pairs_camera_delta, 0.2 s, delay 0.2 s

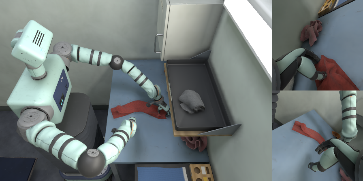R -26 220 1074, 2 63 77, 23 -76 61, 40, tips 12 13 104, 17 66 105, 4 66 105. L 182 156 1233, -5 60 80, -90 -37 22, 37, tips 13 -15 104, 18 -64 105, 4 -65 105. Base. Camera 1072, -2 -63 -77

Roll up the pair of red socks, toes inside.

R: position x=+0 y=+0 z=+0 grip=+1 thumb thumb_x=+0 thumb_y=+0 thumb_z=+0 | L: position x=-2 y=+0 z=+1 rotation rx=-0.5 ry=+0.7 rz=-0.6 grip=-12 thumb thumb_x=+0 thumb_y=-6 thumb_z=+0 index index_x=+0 index_y=+7 index_z=+0 middle middle_x=+0 middle_y=+8 middle_z=+0
